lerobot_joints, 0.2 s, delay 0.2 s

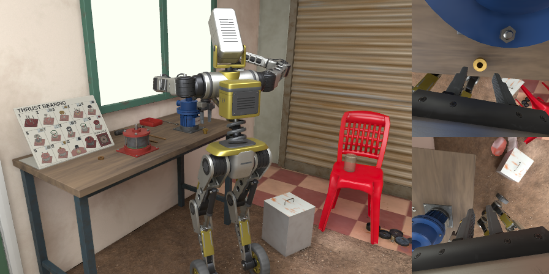R joints 101 55 -81 105 -79 105 94, 419 -250 262, 0 0 -100, -67 -75 0, 24. L joints 85 10 -97 95 -95 83 -73, 384 -30 81, 0 1 -100, 35 -94 -1, 50. Torso joints 400. Base. Camera -1360 750 591, 87 -39 -31, -41 -91 0
{"right_j1.pos": 100.8, "right_j2.pos": 55.2, "right_j3.pos": -81.3, "right_j4.pos": 105.0, "right_j5.pos": -79.2, "right_j6.pos": 105.3, "right_j7.pos": 93.5, "right_grip.pos": 22, "left_j1.pos": 85.5, "left_j2.pos": 9.5, "left_j3.pos": -96.9, "left_j4.pos": 95.1, "left_j5.pos": -95.1, "left_j6.pos": 83.2, "left_j7.pos": -73.2, "left_grip.pos": 46, "t1.pos": 400.1, "forward.pos": 0.0, "left.pos": 0.0, "turn_left.pos": 0.0}

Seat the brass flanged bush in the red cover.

{"right_j1.pos": 100.8, "right_j2.pos": 55.1, "right_j3.pos": -81.3, "right_j4.pos": 104.9, "right_j5.pos": -79.2, "right_j6.pos": 105.3, "right_j7.pos": 93.5, "right_grip.pos": 22, "left_j1.pos": 84.3, "left_j2.pos": 9.9, "left_j3.pos": -97.8, "left_j4.pos": 94.9, "left_j5.pos": -96.5, "left_j6.pos": 81.9, "left_j7.pos": -73.6, "left_grip.pos": 46, "t1.pos": 400.0, "forward.pos": 0.0, "left.pos": 0.1, "turn_left.pos": 0.0}
